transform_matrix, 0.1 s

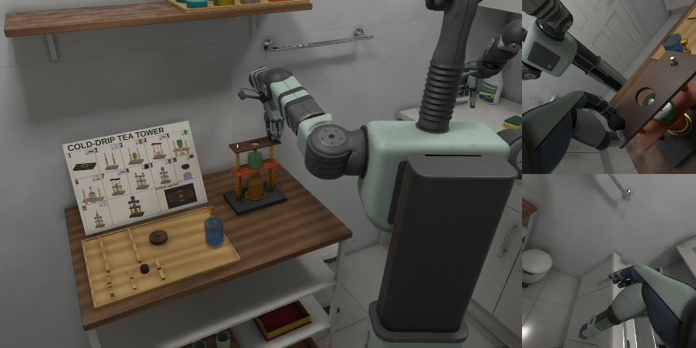R 419 -238 428, 0 0 -100, 100 0 0, 81, tips 13 -10 103, 18 89 104, 3 90 105, -11 90 102. L 528 334 248, 0 1 -100, 89 45 1, 29, tips 13 -18 104, 20 -60 105, 5 -60 106, -8 -34 55. Base. Camera -768 359 879, 85 1 -52, 1 -100 0
right matrix: 0.000 1.000 -0.002 0.419 1.000 0.000 0.001 -0.238 0.001 -0.002 -1.000 0.428; gripper: 0.081; thumb: 0.013 -0.010 0.103; index: 0.018 0.089 0.104; middle: 0.003 0.090 0.105; ring: -0.011 0.090 0.102
left matrix: -0.453 0.892 0.001 0.528 0.892 0.453 0.011 0.334 0.009 0.006 -1.000 0.248; gripper: 0.029; thumb: 0.013 -0.018 0.104; index: 0.020 -0.060 0.105; middle: 0.005 -0.060 0.106; ring: -0.008 -0.034 0.055
base: 0.000 0.000 0.000

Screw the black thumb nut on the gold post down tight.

right matrix: 0.000 1.000 -0.001 0.418 1.000 0.000 0.000 -0.238 0.000 -0.001 -1.000 0.428
left matrix: -0.437 0.899 0.000 0.528 0.899 0.437 0.011 0.335 0.009 0.005 -1.000 0.248; gripper: 0.027; middle: 0.005 -0.057 0.105
